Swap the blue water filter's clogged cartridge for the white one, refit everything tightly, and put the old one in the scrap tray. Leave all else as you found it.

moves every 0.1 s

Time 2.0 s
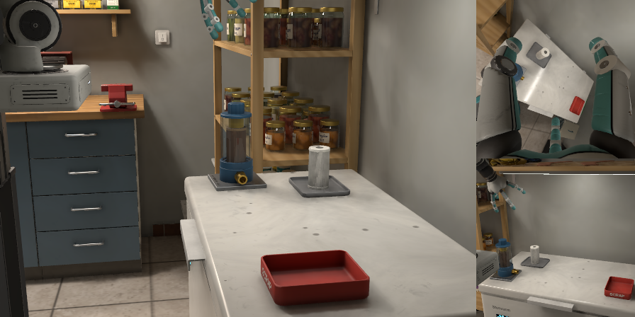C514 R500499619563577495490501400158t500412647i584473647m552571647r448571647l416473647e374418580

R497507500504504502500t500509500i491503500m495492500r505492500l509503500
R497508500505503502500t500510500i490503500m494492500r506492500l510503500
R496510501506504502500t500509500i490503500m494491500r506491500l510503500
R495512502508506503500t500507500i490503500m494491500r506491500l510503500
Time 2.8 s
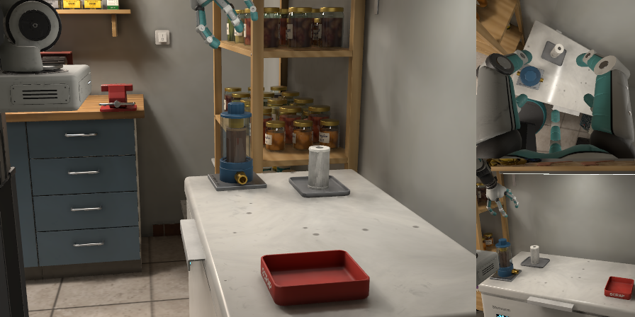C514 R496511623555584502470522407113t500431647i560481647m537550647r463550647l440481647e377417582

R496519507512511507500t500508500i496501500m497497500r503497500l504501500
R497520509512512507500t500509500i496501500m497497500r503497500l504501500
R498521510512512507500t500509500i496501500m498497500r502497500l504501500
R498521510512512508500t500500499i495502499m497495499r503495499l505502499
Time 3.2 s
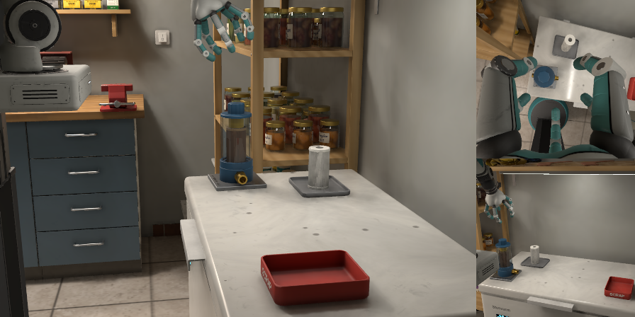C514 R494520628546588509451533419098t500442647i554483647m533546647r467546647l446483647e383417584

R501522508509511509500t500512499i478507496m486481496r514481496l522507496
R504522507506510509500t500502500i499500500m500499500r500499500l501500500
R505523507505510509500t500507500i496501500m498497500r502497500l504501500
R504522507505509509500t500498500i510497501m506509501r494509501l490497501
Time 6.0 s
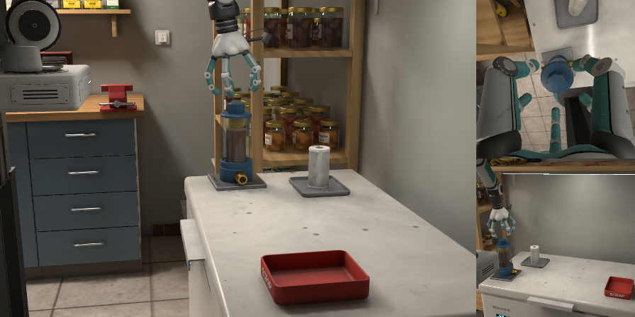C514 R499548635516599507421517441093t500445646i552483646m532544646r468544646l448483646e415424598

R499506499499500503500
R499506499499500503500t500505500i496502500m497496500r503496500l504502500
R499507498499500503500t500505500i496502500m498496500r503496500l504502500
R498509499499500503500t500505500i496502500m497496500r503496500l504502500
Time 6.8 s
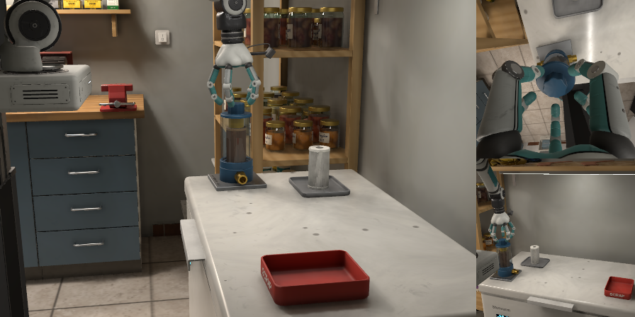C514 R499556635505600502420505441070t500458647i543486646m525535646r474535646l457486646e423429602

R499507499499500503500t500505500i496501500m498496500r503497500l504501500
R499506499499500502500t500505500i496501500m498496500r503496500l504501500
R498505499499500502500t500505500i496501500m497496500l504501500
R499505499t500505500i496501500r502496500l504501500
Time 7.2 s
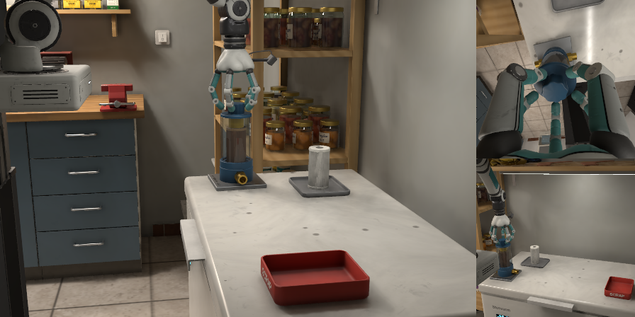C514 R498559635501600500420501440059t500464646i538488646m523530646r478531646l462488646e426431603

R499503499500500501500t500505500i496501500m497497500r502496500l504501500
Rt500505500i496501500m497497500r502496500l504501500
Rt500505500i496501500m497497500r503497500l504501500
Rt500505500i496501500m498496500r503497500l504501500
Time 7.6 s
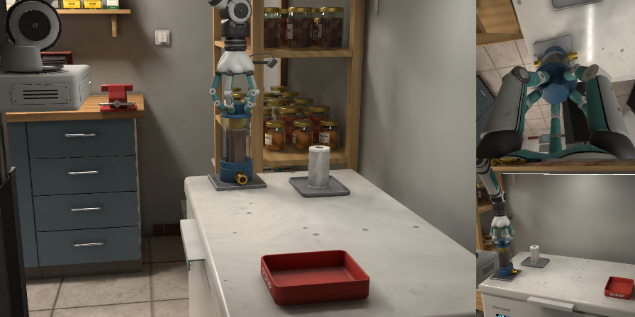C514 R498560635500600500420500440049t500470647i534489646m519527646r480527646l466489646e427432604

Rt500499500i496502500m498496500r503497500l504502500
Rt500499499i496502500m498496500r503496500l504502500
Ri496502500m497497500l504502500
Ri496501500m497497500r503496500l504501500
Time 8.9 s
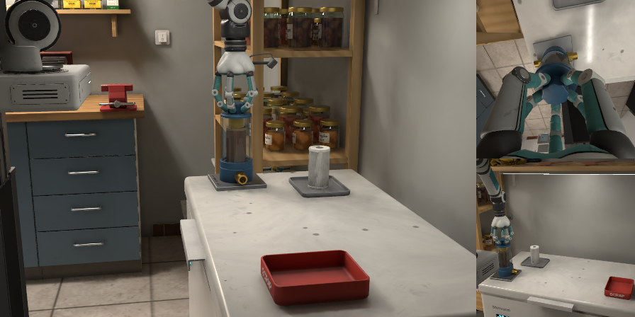C514 R498561635500600500421500439035t500473645i525493645m514520645r485520645l475492645e427432604

R499510499500492500500t500527484i462512472
R499510499500487500500
R499510499500480500500
R499509499500473500500
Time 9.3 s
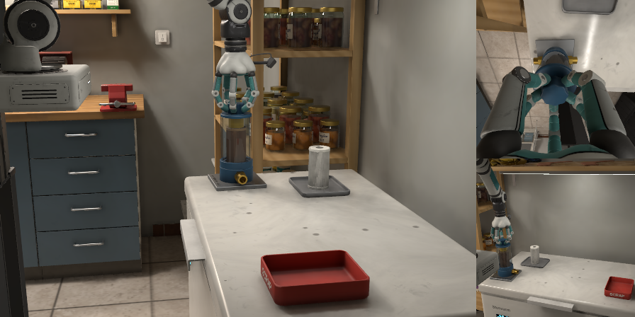C514 R499561635501600501436501423035t500473644i524496644m510522644r482518645l474489645e428432604

R498509500499464500500
R498509500499456500500m481466472l538516472
R498508500499450500500
R497507499499447500500
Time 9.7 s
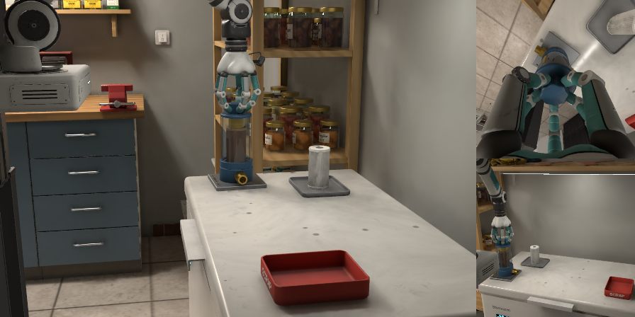C514 R499561635500600501496501400035t500473645i524495644m511522645r482519645l474490645e428432604

R497505499499447500500
R497503499500447500500
R497502499500447500500
R496500498500447499500
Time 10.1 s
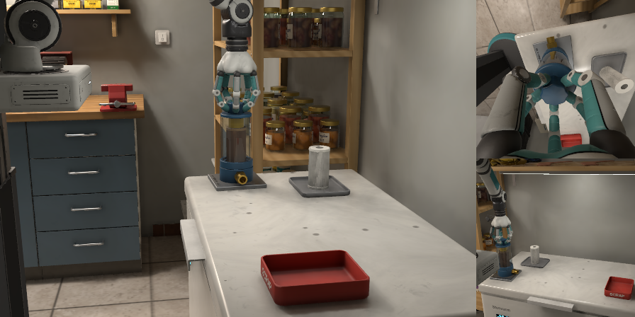C514 R499560636500600500568500426035t500473645i524495645m511521645r482519645l474490645e428432604

R496499498500447499500
R496498498500447500500
R497497498500447500500
R497497497500447500500
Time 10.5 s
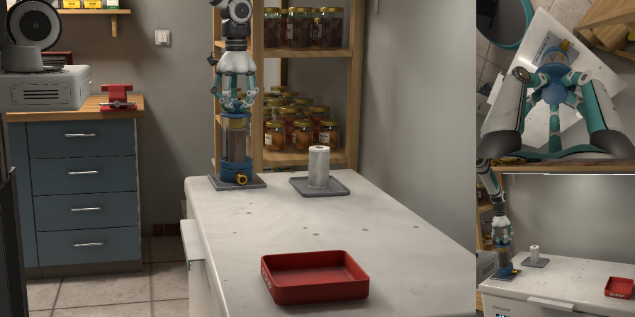C514 R499560636500600500600500495035t500473645i524494645m512521645r483519645l474490645e427432604

R497497497500448500500m479467470r525468470l539513471
R498497497500448500500
R499497498500447500500
R499497498500447500500
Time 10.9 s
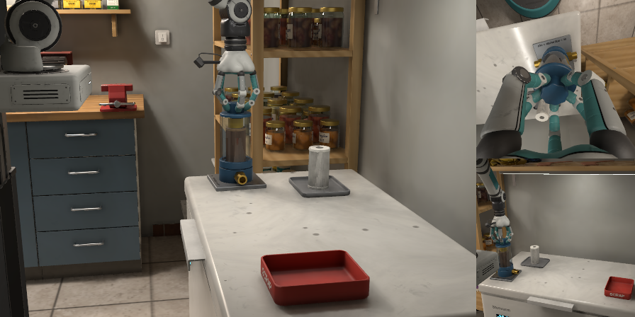C514 R498560636500600500575500567035t500473645i524494645m511521645r483519645l474490645e427432604

R499497498500447500500
R500497497500447500500
R500497497500448500500
R500497498501448500500i463511471m478467470
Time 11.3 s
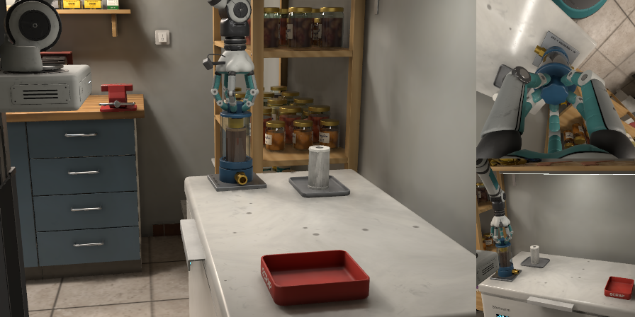C514 R498560635500600500507500600035t500473645i524494645m511521645r483519645l474490645e427431604

R500497498500447500500
R500497498500447500500
R501497499500448500500
R501497499500448500500
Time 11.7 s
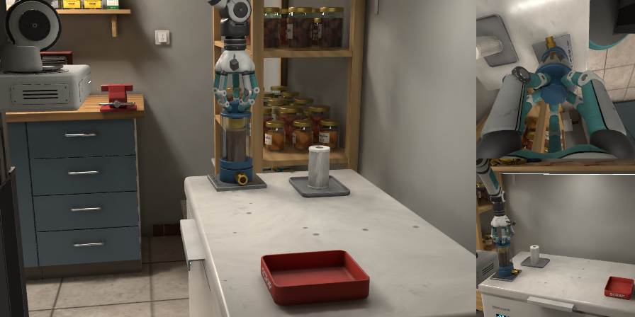C514 R498560635500600500435500576035t500473645i524495645m511521645r483519645l474490645e427431604

R501497500500447500500
R500497500500447500500
R500497500500448500500
R500497500500454500500
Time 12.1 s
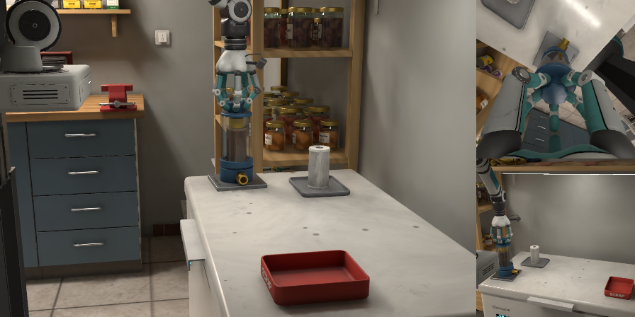C514 R498560635500600500400500510035t500473645i524495645m511521645r483519645l474490645e427431604

R500497500500462500500
R499497500500476500500
hold
hold
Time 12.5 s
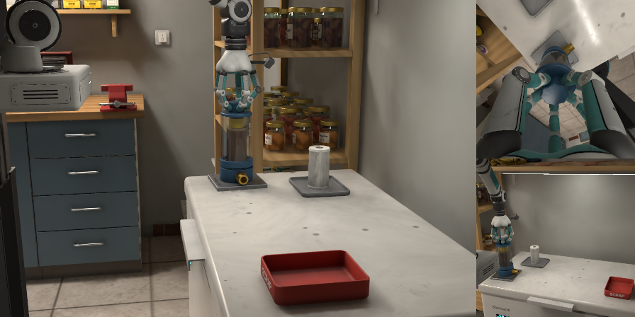C514 R498560635500600500402500482035t500473645i524495645m511521645r483519645l474490645e427431603

R499499499
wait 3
R499499499500500500500
hold
hold
Ri463512471m478467470r525468470l539512471
hold
R499499499500501500500t500516492i477507486m486480486r515480486l524507487
R499498500500502500500t500502499i497501499m499498499r502498499l503501499
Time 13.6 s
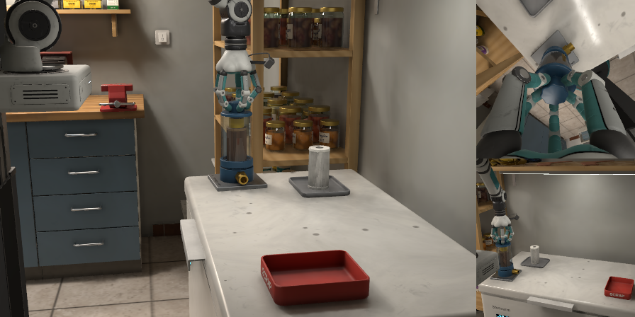C514 R498560635500600500401500483036t500472645i525495645m511522645r482519646l474490646e427431603

R499497501500503500500t500499500i501500500m501500500r500500501l500501500
R499498501500503500500r500501500l500501500
R499498500500503500500t500500499i500500499m499500499l500500499
R499499499500504500500t500499500i499500499m499500499r499500499l499499500
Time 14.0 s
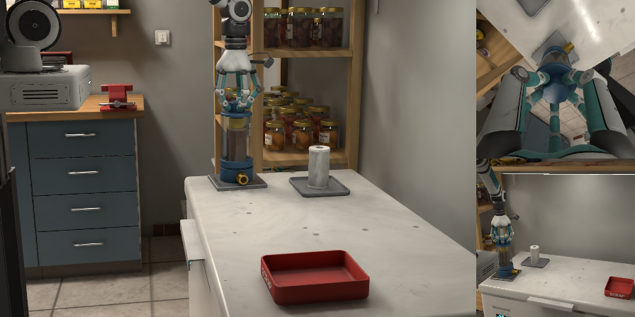C514 R498559635500600500401500487041t500470645i528494646m514523646r482521646l472490646e427431603

R499499499500511500500t500498500i500500499m500501499r498501499l498499500
R499498499500524500500t500498500i500500499m499501499l498499500
R499498499500536500500m499501499
R499499498500546500500t500501500
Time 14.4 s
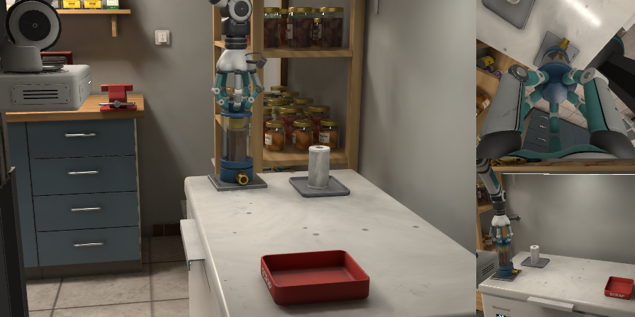C514 R498559635500600500404500528044t500468645i528493645m514525645r480522645l470489646e427431603

R499500498500551500500t500502500i500501500
R499499499500552500500
R499499499500552500500
R499499499500553500500
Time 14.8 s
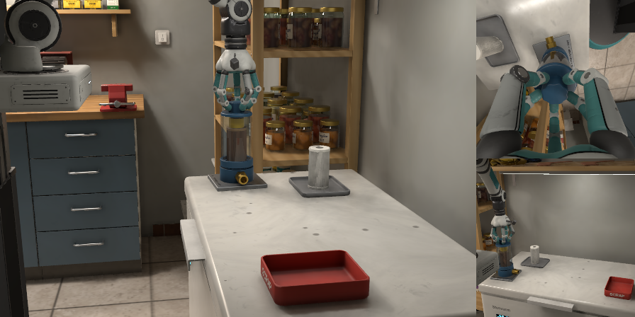C514 R498559635500600500452500588043t500470645i528494645m513525645r480522645l470489646e427431603

R499499499500553500500
R499499499500553500500
R500499498500553500500
R500499498500552500500
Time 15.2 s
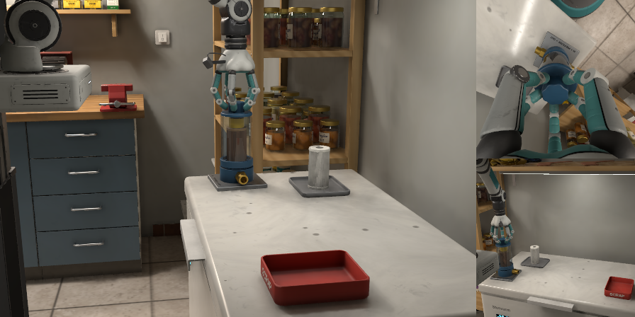C514 R499559635500600500529500596043t500470645i528494645m514525645r480522645l470489646e427431604

R499499499500552500500m500499500
R499499499500553500500
R499499498500553500500m499499500
R499499498501553500500
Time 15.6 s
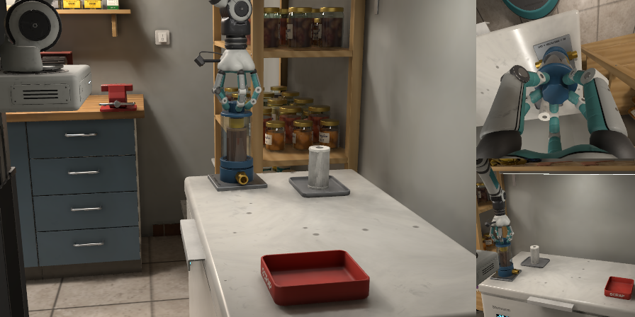C514 R499559635500600500588500547043t500470645i528494645m515525645r480522645l470489646e427431604

R499499498501553500500m498499500
R499499499500553500500
R499499499500552500500
R499499499500552500500
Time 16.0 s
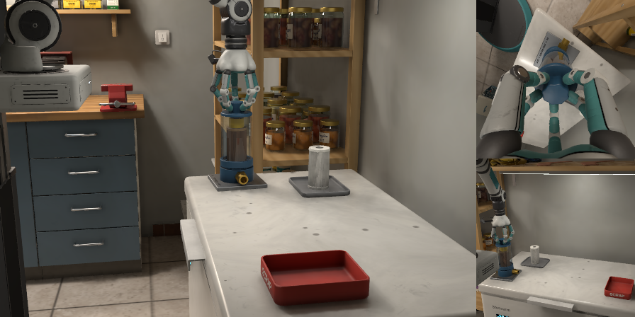C514 R499559635500600500596500471043t500470645i528494645m514525646r480522645l470489646e427431604

R499499498500553500500m498499499
R499499498500553500500m497498499
R499499498500553500500
R498499499500553500500
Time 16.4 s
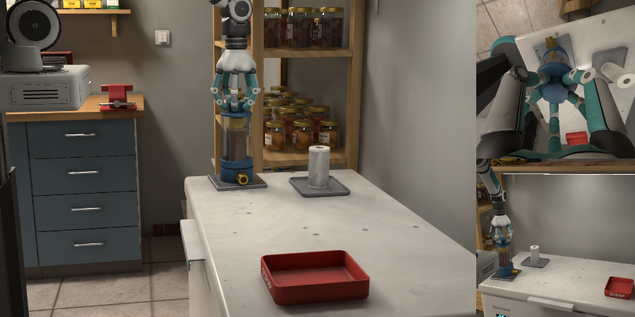C514 R499559635500600500546500411043t500470645i529494645m513524645r480522645l470489646e427431604

R498499499500552500500i499500500
R498499499500552500500
R499499499500553499500
R499499499500553499500
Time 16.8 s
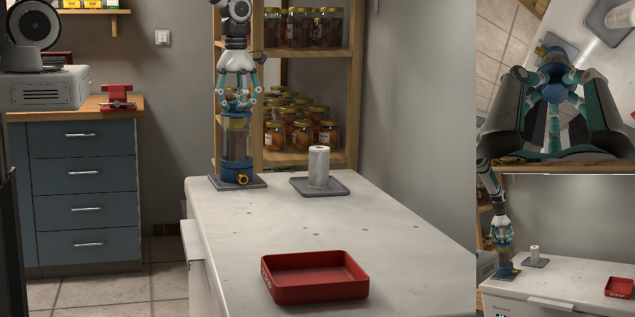C514 R499559635500600500469500405043t500470645i528493645m513525646r480522645l470489646e427431604

R499499499501551500500
R499499499501544500500
R499499499500535500500m498499499
R499499499500520500500
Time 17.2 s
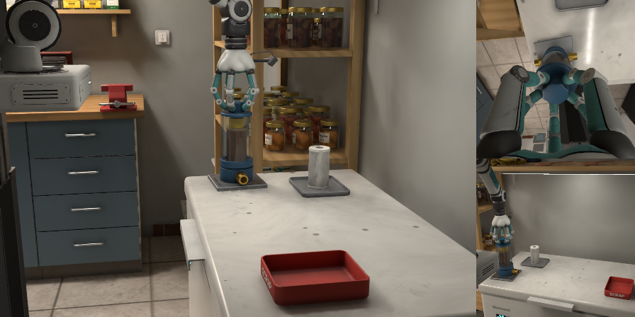C514 R499559635500600500421500438043t500470645i528493645m513524645r480522645l470489646e427431603

hold
Rm498499499
hold
Rt500498502i500498501m503499501r502503501l499501501
R499499499500498500500t500501502i497499501m504500501r504500501l502502501
R499499499500497500500t500502501m504500501l503502501
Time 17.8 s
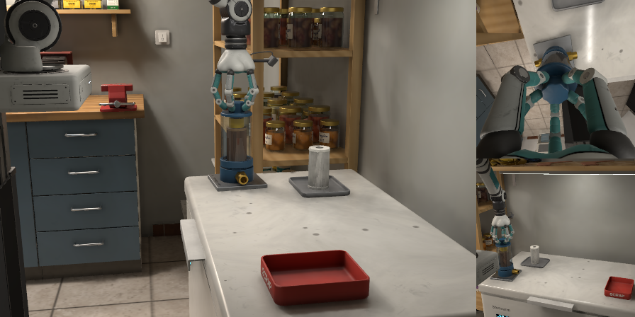C514 R499559635500600500421500439044t500469646i528492646m515524646r482524646l470490646e427431603

R499499499500497500500t500505500i500499500r503497500l504502500
R499499499500497500500t500505500r503496500l505502500
R499499499500496500500t500500499r500500501l505502500
R499499498500494500500t500502499i498500500m500499500r501499499l502501499
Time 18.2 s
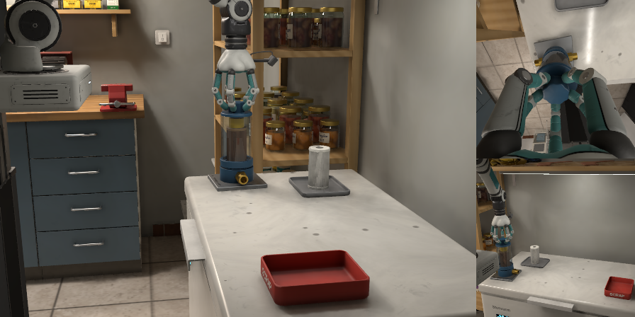C514 R499559635500600500424500435041t500472647i528491646m517524646r484523647l474491647e427431604

R499499498500485500500t500514494i482505492m490485492r511485491l517506491
R499499498500474500500t500525486i467510480m481473480r520472478l531511479
R499499498500462500500t500532480i460512470m476467471r526466469l539514469
R498498498500453500500t500529482i464511474m478470475r524469472l536513473
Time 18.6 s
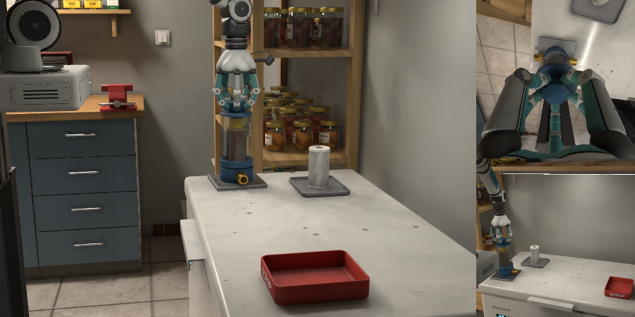C514 R499559635500600500452500412036t500474646i525493645m515522645r484521646l476491646e427431604

R498498498500449500500t500524486i468509479m482473480r521472477l532512478
R499498498500448500500t500528482i463511473m479469474r524469471l536514472
R499498498500448500500t500530481i462511471m477468472r525467469l538514470
R499498498500448500500
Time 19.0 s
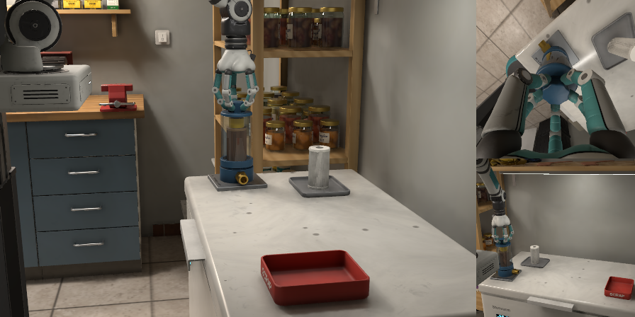C514 R499559635500600500527500404036t500474646i525493645m515522645r484521646l476492646e427431604

R499498498500449500500
R499498498500449500500
R499498499500448500500
R499498499500448500500
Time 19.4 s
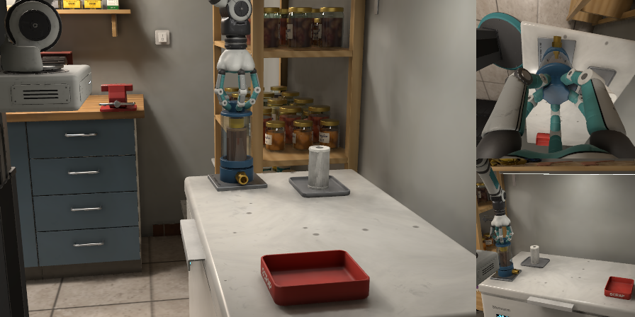C514 R499559635500600500586500450036t500474646i525493645m515522645r484521646l476492646e426431603

R499498499500449500500
R499498499500449500500
R499498499500448500500
R499498499500448500500
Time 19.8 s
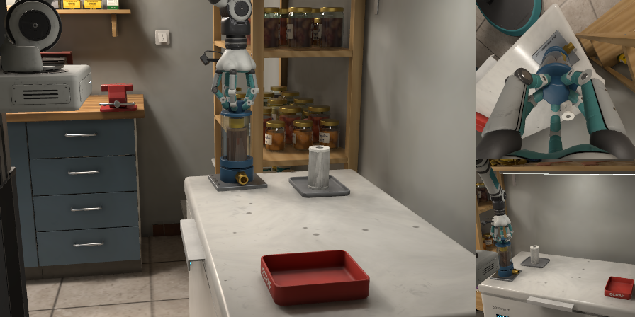C514 R499559635500600500597500524036t500474646i525493645m515522645r484521646l476492646e426431603

R499498499500448500500
R498498499500448500500
R498498499500449500500
R498498499500449500500
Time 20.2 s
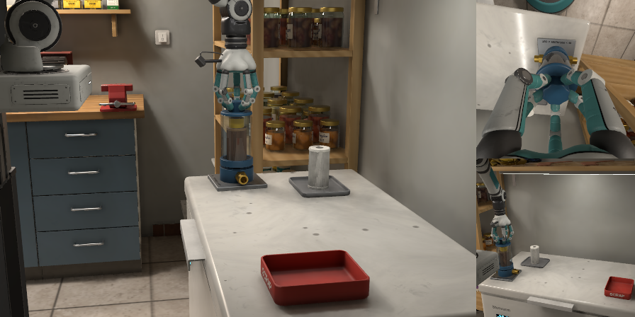C514 R499559635500600500553500585036t500474646i525493645m515522645r484521646l476492646e426431603

R498498499500448500500m478468473r526467469l537515470
R498498499500448500500
R498498499500449500500
R498498499500449500500
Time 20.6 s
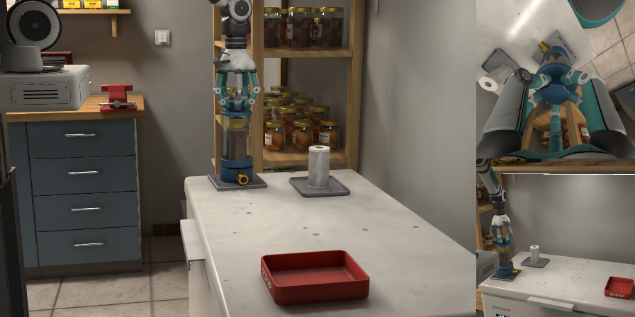C514 R499559635500600500478500598036t500474646i525493645m515522645r484521646l476492646e426431603

R498498499500448500500
R498497499500448500500
R498497498500448500500
R498496498500448500500
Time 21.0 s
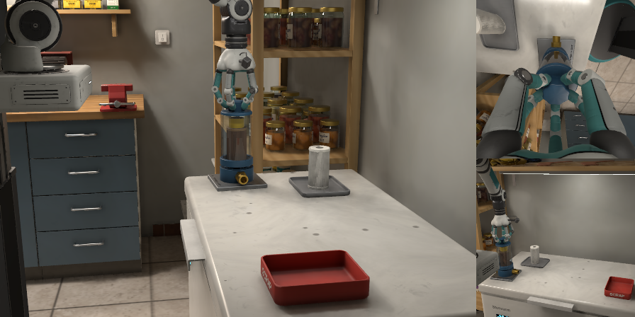C514 R499559635500600500416500555036t500474646i525493645m515522645r484521646l476492646e426431603

R498495498500449500500
R498495498500454500500
R498495498500462500500
R499495499500476500500
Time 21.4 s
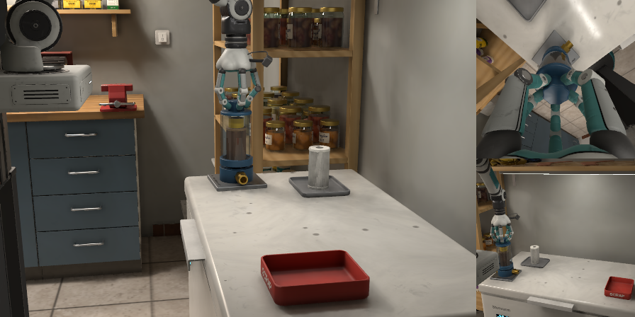C514 R499559635500600500401500490036t500474646i525493645m515522645r484521646l476492646e426431603

R499495499
R499495499500498499500
hold
R499499499500500500500
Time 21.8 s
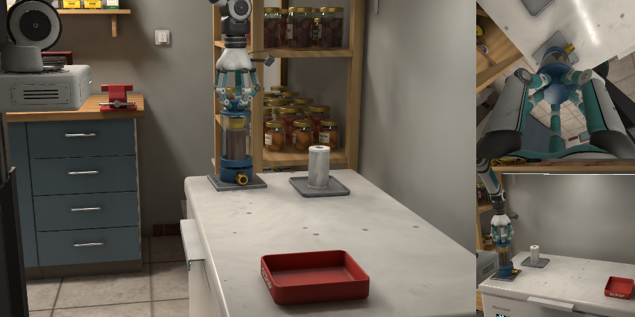C514 R498558635500600500402500481036t500474646i525493645m515522645r485521646l476492646e426431603

hold
hold
hold
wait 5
R499497499500502500500t500519490i474507485m485479486r517478484l525510485
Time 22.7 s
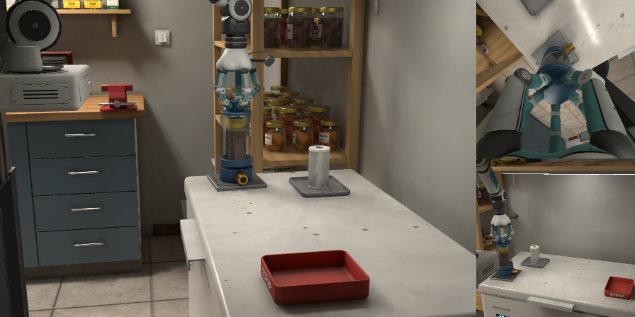C514 R499559635500600500402500482036t500474646i525492645m516522645r485521646l476492645e426431603

R499496498500504500500t500503498i495501498m497496498r503496498l505502498
Rt500499500i500501500m499500500r499500500l500499500
R499497498501503499500i500501500m500501500l500499500
R499498498501504500500t500500499i500500499r500500499l500500499
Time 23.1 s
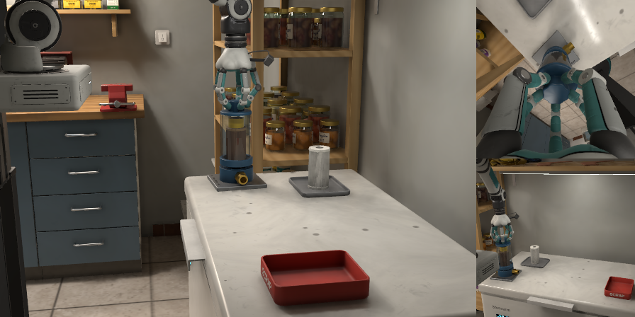C514 R498558635500600500401500487041t500472646i527492646m517523646r483523646l473491647e426431603

R499499499500507500500t500500499i500500499m500500499r500500499l500500499
R499500499500518500500t500497499i503499499m502503499r498502499l498499499
R499500499500531500500t500495500i505499500m503505500r497504500l495498500
R499499498500542500500t500494501i506498501m503506501r496504501l494498500
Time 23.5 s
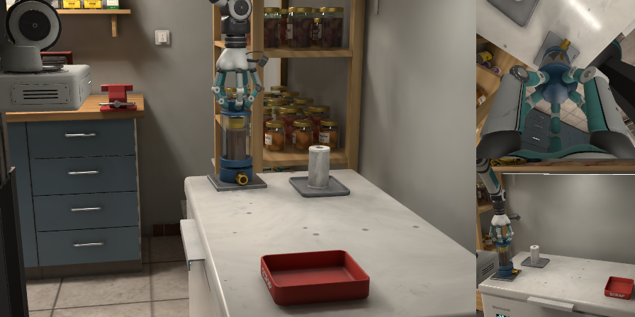C514 R499558635500600500402500521048t500468645i530491645m519526645r481526646l470490646e426431603

R499499499500548500500t500497501i503499501m502503501r498503501l496499501
R499499499500551500500m500500501
R499499499500551500500
R499499499500551500500
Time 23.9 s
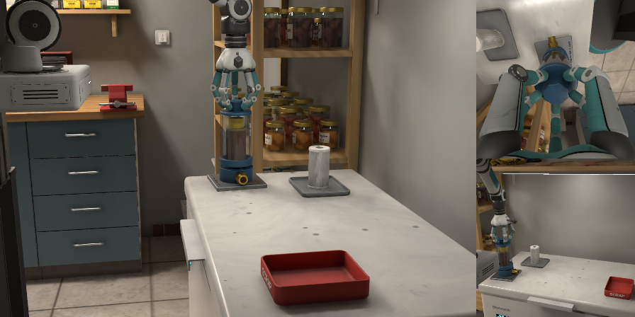C514 R499558635500600500443500582052t500466646i533490646m520528646r480527646l467490647e426431603

R499499499500551500500
R499499498500551500500
R499499498500550500500
R499499499501544500500
